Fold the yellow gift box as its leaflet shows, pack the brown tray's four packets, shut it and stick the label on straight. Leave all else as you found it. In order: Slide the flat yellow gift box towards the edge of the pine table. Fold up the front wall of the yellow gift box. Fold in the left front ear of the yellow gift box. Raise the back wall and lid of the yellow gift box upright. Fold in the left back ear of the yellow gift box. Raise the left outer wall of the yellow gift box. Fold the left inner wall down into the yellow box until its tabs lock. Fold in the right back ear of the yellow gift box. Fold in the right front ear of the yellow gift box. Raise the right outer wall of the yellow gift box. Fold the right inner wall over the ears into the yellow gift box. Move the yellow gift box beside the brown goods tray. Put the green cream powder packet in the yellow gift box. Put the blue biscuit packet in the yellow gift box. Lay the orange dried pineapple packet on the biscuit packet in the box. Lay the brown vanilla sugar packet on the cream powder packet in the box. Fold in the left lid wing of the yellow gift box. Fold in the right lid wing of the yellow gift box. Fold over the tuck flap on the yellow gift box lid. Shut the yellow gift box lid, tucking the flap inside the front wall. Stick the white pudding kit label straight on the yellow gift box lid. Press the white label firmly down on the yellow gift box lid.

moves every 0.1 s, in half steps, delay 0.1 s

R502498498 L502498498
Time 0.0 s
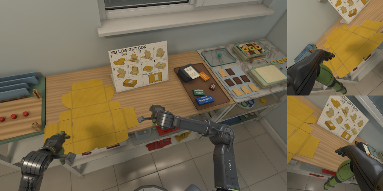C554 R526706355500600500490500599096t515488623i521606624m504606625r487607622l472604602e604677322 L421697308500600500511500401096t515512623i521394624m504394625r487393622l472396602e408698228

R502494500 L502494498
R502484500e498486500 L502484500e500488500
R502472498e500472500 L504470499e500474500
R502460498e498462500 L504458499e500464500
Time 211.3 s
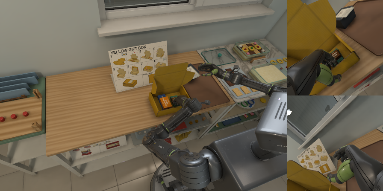C554 R612698446403521489489500599057t515511625i521583625m504583625r487583621l472585609e709666372 L577729392500600500521501402031t515476624i521431625m504430625r488430622l473428609e526711323

R465500523 L498498498t500495500i500504500m500505500r500506500l500505500
R467500523 Lt500496500i500504500m500505500r500506500l500505500
R466498521 Lt500496500i500504500m500505500r500506500l500505500
R468498518 Lt500496500i500504500m500505500r500506500l500505500
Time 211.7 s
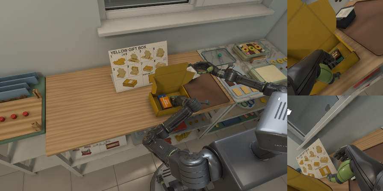C554 R605699452403521489489500599057t515511625i521583625m504583625r487583621l472585609e702667377 L576729392500600500521500402017t515469624i521436625m504438626r488438622l473434609e526711323

R467498510500500500500 Lt500496500i500504500m500506500r500506500l499505500
R464498499 Lt500496500i500504500m500506500r500506500l499505500
R462498489 Lt500496500i500504500m500506500r500506499l500505500
R466498484 Lt500495500i500505500m500506500l500506500
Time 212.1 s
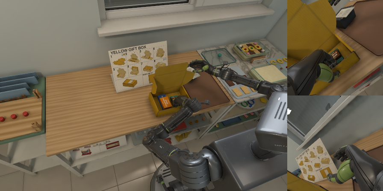C554 R598699453403521489488500599057t515511625i521583625m504583625r487583621l472585609e696668380 L576729392500600500521501402006t515464624i521441625m504445626r488446622l472441609e526711323

R478498489 Lt500495500i500505500l500506500
R491498493 Li500505500m500501499
Lt500498499i500502500m500503499r500504500l500505500
Lt501483494i499507497m501507497
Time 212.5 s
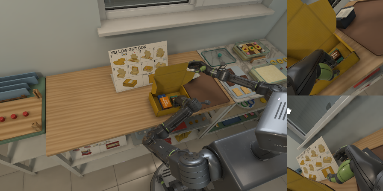C554 R594699452403521489489500599057t515511625i521583625m504583625r487583621l472585609e694670381 L576729392500600501521501402000t515462625i521446626m504448626r488449621l472447609e526711323

L500506498t504469484i499515492m501511494r501505498
L499512496t506460476i499520489m501513492r501506497
L499516496m501512493
R499498496 L500522498t505462478
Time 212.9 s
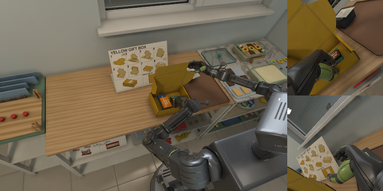C554 R594699452403521489489500599057t515511625i521583625m504583625r487583621l472585609e695670381 L576730392500600501521501402000t516460624i520448624m507449625r487451621l472450609e526711323

R502498482 Li499518491
R504500465 Li499518491
R502500457
R498500456
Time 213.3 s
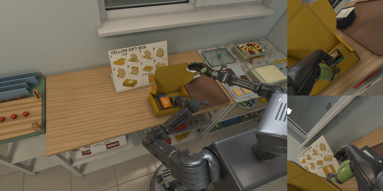C554 R595699446403521489489500599056t515512625i521583625m504583625r487583621l472585609e697671379 L576730392500600502521502402000t516460624i522448624m508449625r487451621l472450609e526711323

R492498457
R488498457t501499499
R482498458
R475500461t501496500
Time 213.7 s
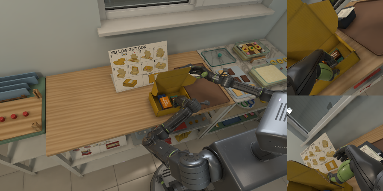C554 R593699437403521489489500599054t514514624i521583625m504583625r487583621l472585609e702675375 L576730392500600502521502402000t516460624i522448624m508449625r487451621l472450609e526711323

R467500466
R464500470t501494500
R473500481t501493500
Rt501492500
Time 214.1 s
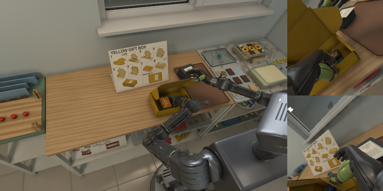C554 R588699431403521489489500599053t515514624i521583625m504583625r487583621l472585609e701681372 L576730392500600502521502402000t516460624i522448624m508449625r487451621l472450609e526711323

hold
Rt500494501
Rt500494501
hold
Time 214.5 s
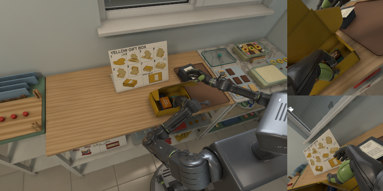C554 R587699431403521489489500599057t516511624i521583625m504583625r487583621l472585609e701682372 L576730392500600502521502402000t516460624i522448624m508449625r487451621l472450609e526711323

hold
hold
hold
R505502509519498508500t500496499
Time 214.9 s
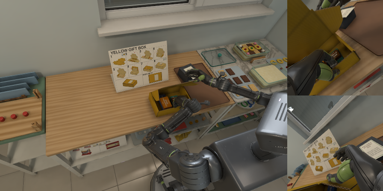C554 R587699431403521489489500599058t515510625i521583625m504583625r487583621l472585609e701682372 L576730392500600502521502402000t516460624i522448624m508449625r487451621l472450609e526711323

R517506522540498513500
R526514529546500514500t499498499
R528516529542500515500t498499500
R525524523530500510500t498500500
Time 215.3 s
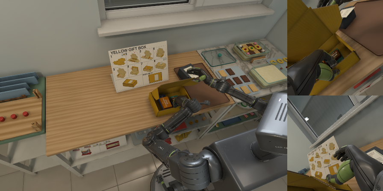C554 R591700435401515492489473595060t516508624i521583625m504583625r487583621l472585609e698692368 L576730392500600502521502402000t516460624i523448624m508449625r487451621l472450609e526711323

R523532521513500506500 L499522496
R519538520500502502500t499501500
R516540514494502499500
R510530497500500500500t499501500
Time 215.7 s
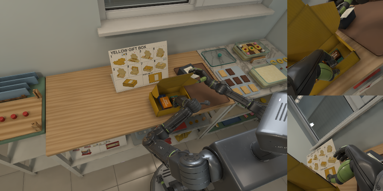C554 R596707440401512494490465593058t515510624i521583625m504583625r487583621l472585609e695698366 L577730392500600502521502402000t516460624i523448624m508449625r487451621l472450609e526711323

R503520479508500503500
R498516470508500503500
R494514469506500501500
R488510469502500500500t500497500
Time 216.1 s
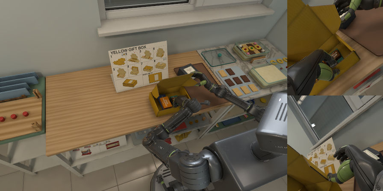C554 R597712436401511494491461592055t514513624i521583625m504583625r487583621l472585609e694702362 L577730392500600502521502402000t516460624i523448624m508449625r487451621l472450609e526711323

R484508470496500499500
R476508473494500499500t500495500
R473504477492500497500t500493500
R469502480492498497500t500493500
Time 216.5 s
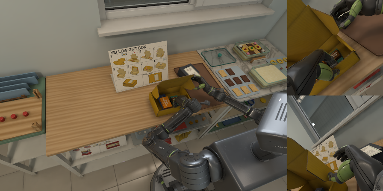C554 R594714430401511494491463593053t514515624i521583625m504583625r487583621l472585609e695705359 L577730392500600502521502402000t516460624i523448624m508449625r487451621l472450609e526711323

R470500484492498497500t501493500
R479498491
hold
hold
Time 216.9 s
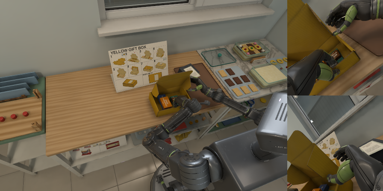C554 R589714427401513493489468594059t515509624i521583625m504583625r487583621l472585609e694706359 L577730392500600502521502402000t516460624i523448624m508449625r487451621l472450609e526711323

Rt501499500
R498496498498502498500
R498476498492502497500t501500501
R500454498485502494500
R499442492487502496500
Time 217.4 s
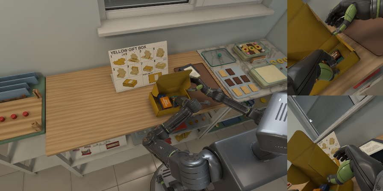C554 R589712427401514493489471595059t515509624i521583625m504583625r487583621l472585609e695705359 L577730392500600502521502402000t516460624i523448624m508449625r487451621l472450609e526711323

R498444486t502502500
R499464490
R497486496t502502500
hold
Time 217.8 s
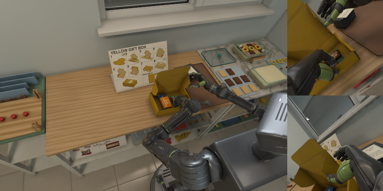C554 R589701425401515493490476597058t515510625i521583625m504583625r487583621l472585609e700699361 L577730392500600502521502402000t516460624i523448624m508449625r487451621l472450609e526711323

hold
Rt501501500
hold
R498500502
hold
Rt501501499
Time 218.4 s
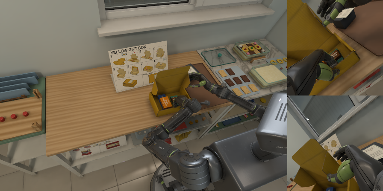C554 R589701425401515493490476597057t515511625i521583625m504583625r487583621l472585609e700699361 L577730392500600502521502402000t516460624i523448624m508449625r487451621l472450609e526711323

hold
hold
hold
R479496495t500506500i500495500m500495500r500495500l500495500
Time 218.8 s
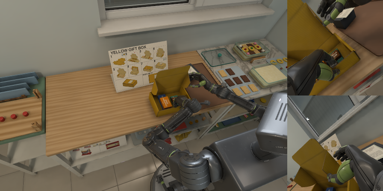C554 R589701425401515493490476597057t516511624i521583625m504583625r487583621l472585609e700699361 L577730392500600502521502402000t516460624i523448624m508449625r487451621l472450609e526711323

R464494489498500498500t500506501
R460490487t500505501i500495500m500495500r500495500l500495500
R462488485498498500500t500504500m500495500r500495500l500495500 L499522494496500499500
R462488485t501504500m500495500r500495500l500495500
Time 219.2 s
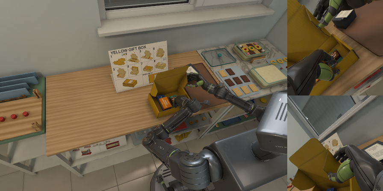C554 R584700424401516494490477597048t514516624i520581625m504577625r487577621l472579609e697701361 L576730392500600502521502402000t517460624i523447625m508449625r487453621l472450609e526711323

R462490485t501504500m500495500r500495500l500495500
R468492486t501504500m500495500r500495500l500495500
R475494491t501504500i501495500m500495500r500495500l500495500
R475494493t501500500i501500500m500495500r500495500l500495500
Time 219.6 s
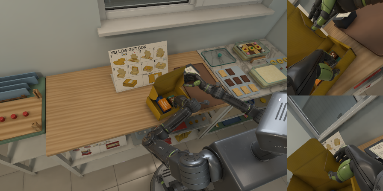C554 R579699423401516494490478597042t514519624i520582625m504571625r487571621l472572609e692704362 L576730392500600502522502402000t518460624i523446625m508450625r488456619l472450609e526711322

R477494495m500495500r500495500l500495500
R479496495i501500500m500495500r500495500l500495500
R483496496t500498500i501499500m500495500r500495500l501495500
R483494496i502499500m500495500r500495500l501495500
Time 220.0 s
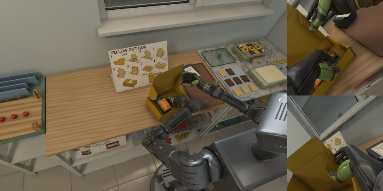C554 R576699423401516494491478597041t515520624i519587625m504564625r487564621l472566609e690704363 L576730392500600502522502402000t518460624i523446625m508450625r488456619l472450609e526711322

R483494496m500495500r500495500l500495500
R485494496m500495500r500495500l500495500
R486494498m500495500r500495500l500495500
Rm500495500r500495500l500495500
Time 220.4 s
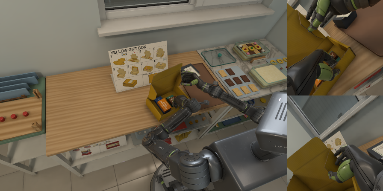C554 R575699424401516494491478597040t515519624i520588625m504558625r487558622l472559609e689704364 L576730392500600502522502402000t518460624i523446625m508450625r488456619l472450609e526711322

R489496495m500495500r500495500l500495500
Rm500495500r500495500l500496500
R491496495t501508499i501494500m500499499r500507500l500505500
Rt502525494i501485500m501496497r500512500l500513500
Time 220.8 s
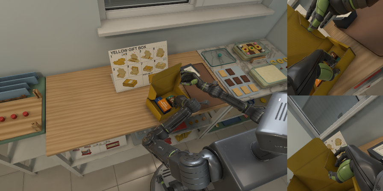C554 R575698425401516494490478597036t515519624i520588625m504552625r487552622l472554609e688704365 L576730392500600502522502402000t518459624i523446625m508450625r488456619l472450609e526711322

Rt504538487i500476499m501492496l500511500
Rt503533487i501476498
Rt502517492i501482497
Rt500504498m500498499
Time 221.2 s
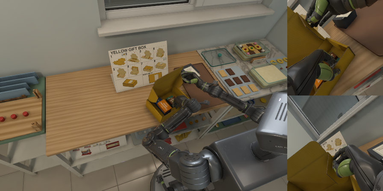C554 R575698425401516494491478597000t519556612i520573625m505544620r487564622l472566609e688704365 L576730392500600502522502402000t519460624i522446625m508451624r488456619l472450609e526711322

Rt500500501i500490498
hold
Rt500501500
Rt500509496i501484496m500493500r500491500l500491500
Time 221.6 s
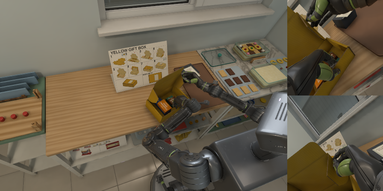C554 R575698425401516494491478597000t519557613i520570624m505543619r487564622l472566609e688703365 L576730392500600502522502402000t519460624i522446625m508451624r488456619l472450609e526711322

R498498498500500500500 L498498498500500500500
Rt500505499i500488497m500496500
Rt499502500i500491498m500499500
Rt500504499i500489497r501496500l500496500
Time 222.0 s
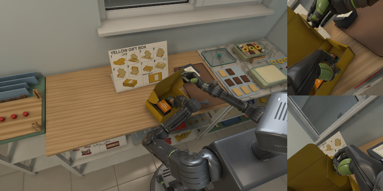C554 R575698426401516494491478597000t519559613i521565623m505538620r487555622l472557609e688704365 L575730392500600502522502403000t520459624i523445625m508451624r488456619l472450609e526711322

Rt499500501i500492498m500501501
Rt498494504i500496499m500502502
Rt497486506i500501501m499504503
R495496491t497481508i500504501m499510503r500499500l501499500 L505508495
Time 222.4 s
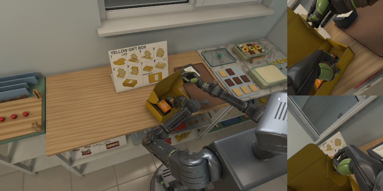C554 R575698426401516494491478597000t519558615i521565624m505539622r488552622l472554609e688703365 L575730392500600502522502403000t520459624i523445625m508451625r488456619l472450609e526711322

R490496485502498500500t497483507i500505501m499510503 L511520492496504501500
R490498485502496500500t498496502i500499500m500506502 L513524492
R491498489t499500501i500495499m500501500 L511524492496504499500
Rt500503500
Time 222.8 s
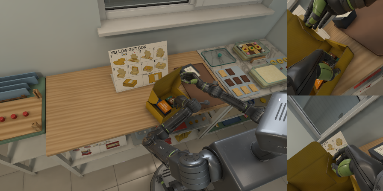C554 R574698424402516493490477597000t516545621i521571625m504548624r488551622l473553609e688704365 L576730392500600502522502402000t520459624i523445625m508451624r488456619l472450609e527712323

Rt500503499i500494498
Rt500503499i500495499
Rt500503498m500498499
R498500502498496500500t499498500i500499500m500503500r499504501l499504501
R499500508496492499500t498481504i500508501m499516502r499516502l498514503
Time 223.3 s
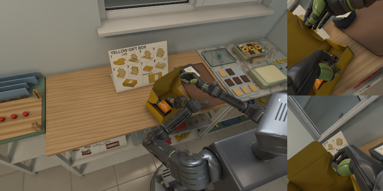C554 R574698424402516493489477597000t517548620i521567624m504548624r488551622l473553609e688704365 L576730392500600502521502402000t520459624i523445625m508451624r488456619l472450609e526712322

R500500514494490497500t498464505i500517502m500533503r500527501l498528501
R504500518494490497500t499462504i500518501m500533501r501526499l500527499
R504498516494488497500t500468500
R506498515494490497500t500479498r500510498l502510498
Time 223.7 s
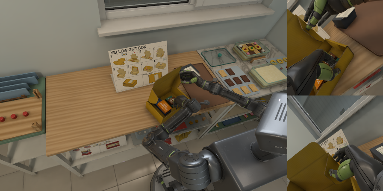C554 R574698426402517486483481597046t515519625i521582626m504578627r488577623l471579611e690695371 L576730392500600502521502402000t520459624i523445625m508451624r488456619l472450609e526712322

R504496514494490497500
R502498512493490495500
R497498510493490495500t501499500
R497500508494490497500t502502500r500501500
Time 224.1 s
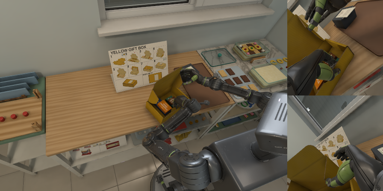C554 R575698428404519477474486596073t514498623i521586625m504586625r488586621l472589609e691682378 L576730392500600502521502402000t520459624i523446625m508451624r488456619l472450609e526712322

R497498508496490497500t502504501
R497498508496490497500t501505501
R495500507494490497500t501506501
R495500507494490497500t500506500
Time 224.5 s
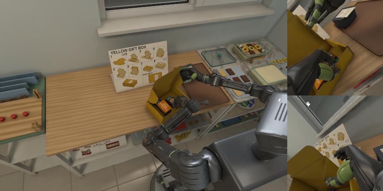C554 R574698430407520469467491594071t515501624i521586625m504586625r488587621l472589609e688673383 L576730392500600502521502402000t520459624i523445625m508451624r488456619l472450609e526712322

R495500509494490497500t500506500
R495500509494490497500t499506500
R493500507496490497500
R495502507496490497500t499505500
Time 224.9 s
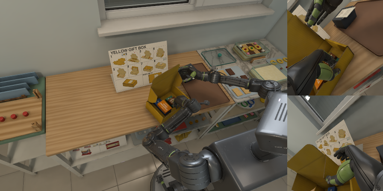C554 R573698431410520460459497591066t516505624i521586625m504586625r488587621l472589609e684666386 L576730392500600502521502402000t520459624i523445625m508451624r488456619l472450609e526712322

R495502507496492497500t499505500
R497500508
R497500508t498505501
R495498509
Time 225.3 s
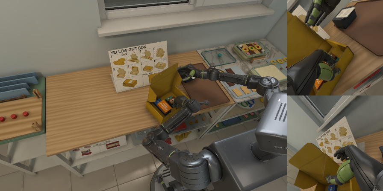C554 R572698432413521455454500589065t516507624i521586625m504586625r488587621l472589609e679662388 L576730392500600502521502402000t520459624i523445625m508451624r488456619l472450609e526712322

R497498508
R499500504
hold
Rt500501500
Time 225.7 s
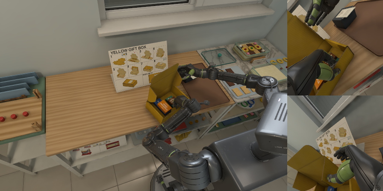C554 R572698434413521455454500589062t514510625i521586625m504586625r488587621l472589609e678662389 L576730392500600502521502402000t520459624i523446625m508451624r488456619l472450609e526712322

Rt500500499
Rt501499499
hold
R504498499t501499500
Rt501499500
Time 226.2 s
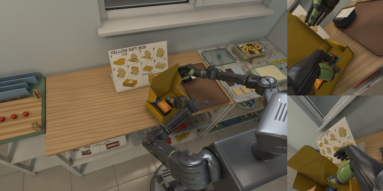C554 R571698434413521455454500589063t514509624i521586625m504586625r488587621l472589609e678662389 L576730392500600502521502402000t520459624i523446625m508451624r488456619l472450609e526712322

hold
Rt502499501
hold
R497498496t502506500i500495500m500495500r500495500l500497500
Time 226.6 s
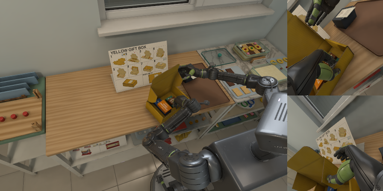C554 R572698434413521455454500589064t514507624i521586625m504586625r488587621l472589609e678662389 L576730392500600502521502402000t520459624i523446625m508451624r488456619l472450609e526712322

R487498492t501504500
R478498487t500504500i500495500m500495500r500495500l500497500
R476496483t500504500i500495500m500495500r500495500l500496500
R478496483t500504500i500495500m500495500r500495500l500496500
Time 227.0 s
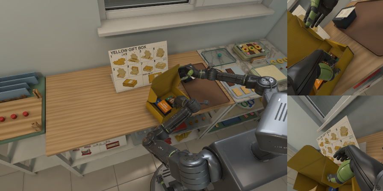C554 R569698432413521455454500589054t515511624i521580625m504581626r488582621l473585609e677663389 L576730392500600502521502402000t520459624i523446625m508451624r488456619l472450609e526712322

R480496484t501504500i500495500m500495500r500495500l500496500
R484496486t501504500i500495500m500495500r500495500l500496500
R484496486t501504500i500495500m500494500r500495500l500496500
R484498486t501499500i500495500m500494500r500495500l500496500
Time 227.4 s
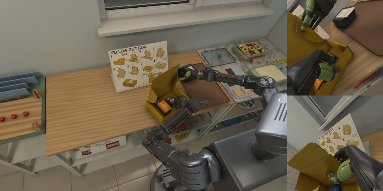C554 R565697429413521455454500589043t514516624i521574626m504574626r488575621l473579610e676663389 L576730392500600502521502402000t520459624i523446625m508451624r488456619l472450609e526712322

R487498490i500495500m500494500r500495500l500496500
R491500491i500494500m500494500r500496500l500496500
R491500491t501499500i501494500m500494500r500496500l500496500
R491500493i501494500m500494500r500496500l500496500
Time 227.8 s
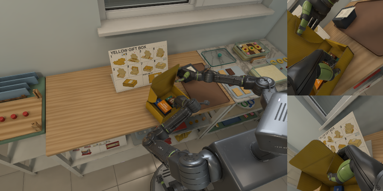C554 R562697426413521455454500589037t514514624i521567626m504566626r488569621l473574609e676664389 L576730392500600502521502402000t520459624i523446625m508451624r488456619l472450609e526712322

R492498497i500494500m500499500r500496500l500496500
R494498501i500494500r500496500l500495500
R494498503i500494499r500496500l500495500
R494498503i500494499r500496500l500494500
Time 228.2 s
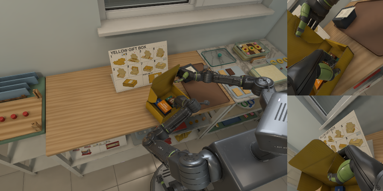C554 R560697426413521455454500589034t514513624i521559626m504564626r488564621l472568610e674664389 L576730392500600502521502402000t520459624i523445625m508451624r488456619l472450609e526712322

R494498503t501505500i500499500m500498500r500492500l500490500
R494500503t502522497i499493498m500494498
R497500504t503537491i499485493m501490496
R499500504t504541485i499481490m501490495r501494498l501496499
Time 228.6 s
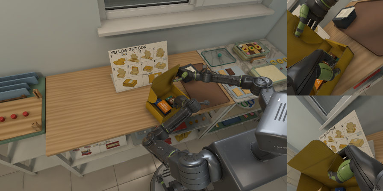C554 R559697426413521455454500589017t515524623i521553624m504560625r488557622l472559610e673664389 L576730392500600502521502402000t520459624i523446625m508451624r488456619l472450609e526712322

R501498504t503526489l501496499
Rt503528487i499477489m500492498r501494498l501495499
Rt504528487i501475489m500491498
Rt504530487i500475489m500491498r500495498
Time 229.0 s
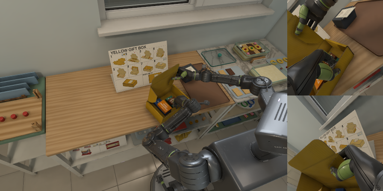C554 R558697427413521455454500589005t515533622i519551624m504554623r488555621l472557610e672664390 L576730392500600502521502402000t520459624i523446625m508451624r488456619l472450609e527712322

Rt504531486r500495498l502496499
Rt504532485l501496499
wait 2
L507512495
R502500500 L506504497
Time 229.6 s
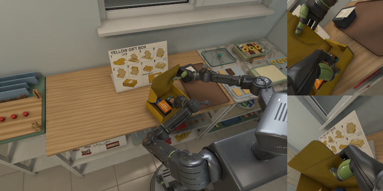C554 R558697427413520455454500589004t515531623i521549625m504552623r488553621l472556610e672664390 L576730392500600502521502402000t520459624i523446625m508451624r488456619l472450609e527712322

R506500501500504498500 L506504499
R512500502500510498500 L506504497
R519500506500516498500
R525500507500518500500
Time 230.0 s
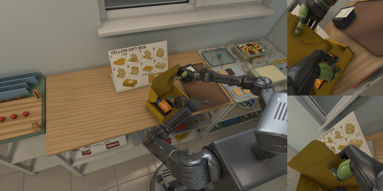C554 R559697428412520457456500590004t515531623i521549625m504552623r488553621l472556610e674665389 L577730392500600501521501402000t520459624i523445625m508451624r488456619l472450609e527712323

R527500509500520500500
R529500508500522498500
R529500506500522498500
R529500506500522498500
